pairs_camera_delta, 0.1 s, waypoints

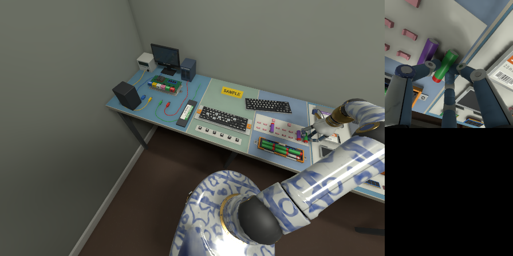R 642 51 755, 0 52 85, 93 31 -19, 10, tips 0 -23 147, 6 5 146, -6 5 147. Camera 691, 0 -53 -85

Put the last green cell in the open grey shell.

position x=+0 y=-3 z=-4 rotation rx=+0.0 ry=+0.0 rz=-0.6 grip=-10 thumb thumb_x=+0 thumb_y=+9 thumb_z=-4 index index_x=-10 index_y=-8 index_z=-7 middle middle_x=+10 middle_y=-8 middle_z=-6
